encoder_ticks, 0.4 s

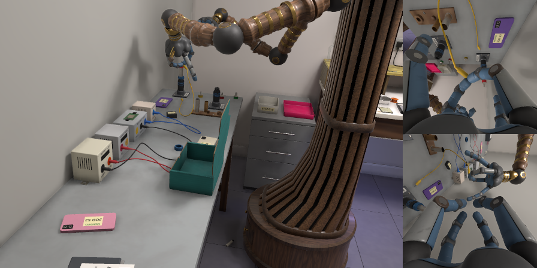R joints 63 28 -51 109 86 -87 -13, 676 -217 1132, 34 86 -38, 67 6 74, 29, tips 0 -24 179, 24 0 179, 0 24 179, -24 0 179. L joints 34 69 -85 89 93 -73 -90, 705 -9 1033, -11 -53 -84, 74 52 -42, 0, tips 0 6 162, 116 0 177, 0 -9 162, -116 0 177. Torso joints 440. Base. Camera 350 1720 1465, 13 -90 -42, -99 -16 5
2768,2371,1473,3289,3030,1063,1897,29,0,-24,179,24,0,179,0,24,179,-24,0,179,2440,2829,1084,3057,3111,1213,1020,0,0,6,162,116,0,177,0,-9,162,-116,0,177,440,0,0,2048

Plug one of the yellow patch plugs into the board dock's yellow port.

2702,2306,1467,3275,3106,1133,1894,29,0,-24,178,24,0,179,0,25,179,-25,0,178,2582,2740,1151,3113,3212,1265,1153,1,0,4,160,129,0,170,0,-4,158,-129,0,170,441,0,0,2048
